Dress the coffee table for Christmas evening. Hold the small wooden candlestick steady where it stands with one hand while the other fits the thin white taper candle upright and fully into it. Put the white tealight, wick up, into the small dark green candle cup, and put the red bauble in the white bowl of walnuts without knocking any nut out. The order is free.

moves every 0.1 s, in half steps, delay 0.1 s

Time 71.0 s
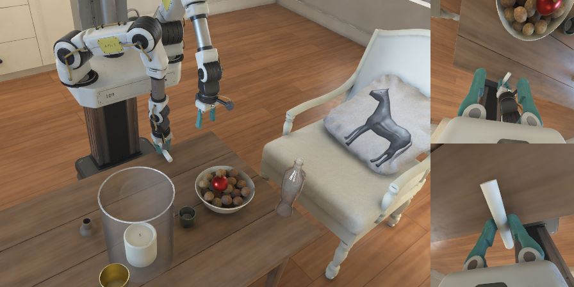C540 R469754532507599512415512450019e456625517 L508702513499600497434497425054e483591559

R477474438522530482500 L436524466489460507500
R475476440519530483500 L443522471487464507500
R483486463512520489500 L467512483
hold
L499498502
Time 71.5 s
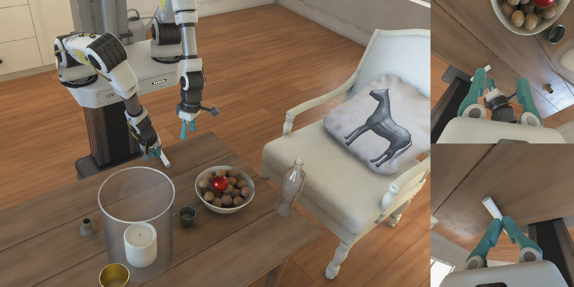C540 R464748519525594524409531474000e435626486 L494708505497599488460488409054e480593554

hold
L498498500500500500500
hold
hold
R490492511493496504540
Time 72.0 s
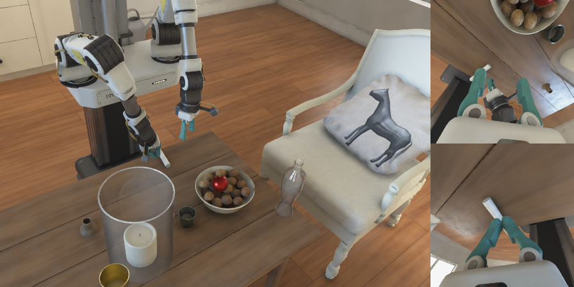C540 R464748519525594525409531475000e434626485 L494708505497599488460488409054e480593554

R482484521486490510540
R486486534479486515540
R498494542476482518539
R516504541472482521500
R531508536475484523500
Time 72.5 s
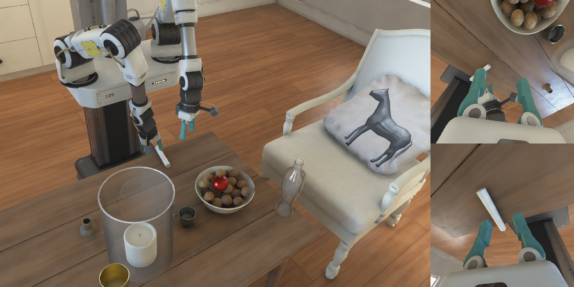C540 R462747524515598515409519463041e446619502 L494708505497599488460488409054e480593554

R534508529480488519500
R528504520487492514500
R515502509492496508500
hold
hold
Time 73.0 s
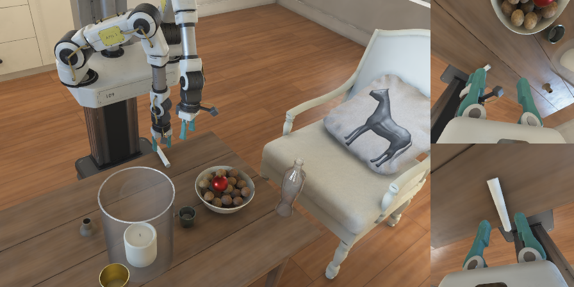C540 R468748530500600501412500453041e456619532 L494708505497599488460488409054e480593554

hold
R499514502
R499532502500498498500
R498544500
R498544500
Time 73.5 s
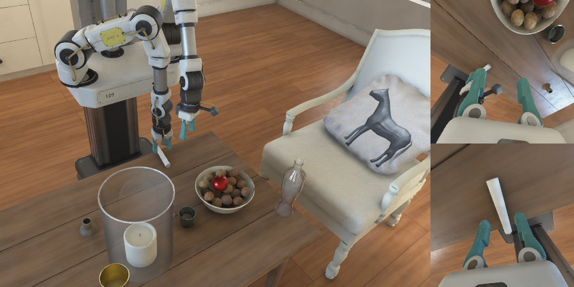C540 R468752531500600500412500453041e457622532 L494708505497599488460488409054e480593554

R500538500
R500528500
R498516500
hold
hold
